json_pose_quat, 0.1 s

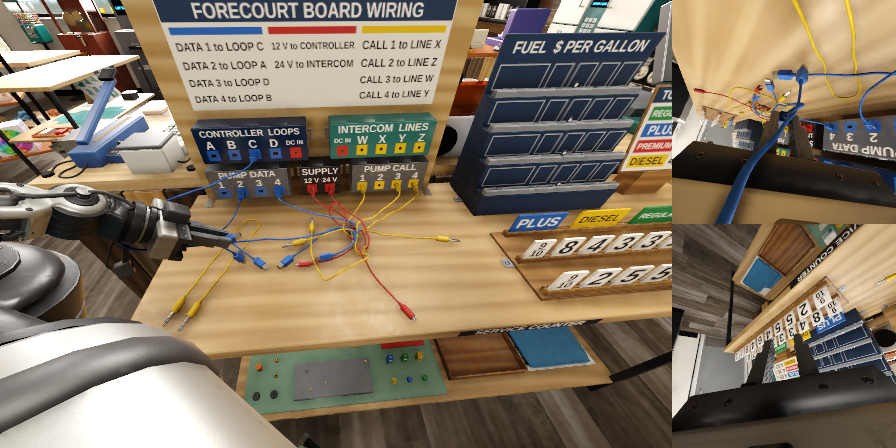R 445 -330 241, 64 0 -77, 0 100 0, 27. L 281 418 114, 67 -33 -67, 45 89 0, 15. Base. Head 32 43. Camera 111 43 472, 62 38 -68, 52 -85 0
{"right": {"position": [0.445, -0.330, 0.241], "rotation": [0.341, 0.001, 0.940, 0.000], "gripper": 0.027}, "left": {"position": [0.281, 0.418, 0.114], "rotation": [0.396, 0.209, 0.889, -0.094], "gripper": 0.015}, "base": [0.000, 0.000, 0.000], "head": [0.551, 0.750]}

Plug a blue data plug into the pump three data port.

{"left": {"position": [0.301, 0.433, 0.114], "rotation": [0.406, 0.130, 0.903, -0.062], "gripper": 0.000}, "head": [0.549, 0.750]}
